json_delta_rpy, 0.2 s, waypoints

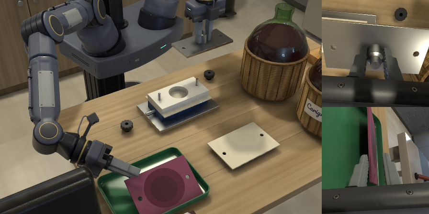R 652 -514 71, 76 52 -38, 50 -12 86, 22. L 494 -88 207, 0 0 -100, 22 98 0, 24. Camera 1163 -922 835, -54 53 -65, 70 71 0

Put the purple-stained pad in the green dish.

{"right": {"position": {"x": 0.7, "y": -0.6, "z": -0.5}, "rotation": {"roll": 0.0, "pitch": 0.1, "yaw": 0.0}, "grip": 0.36}, "left": {"position": {"x": -0.2, "y": 0.1, "z": 2.7}, "grip": 0.00}}
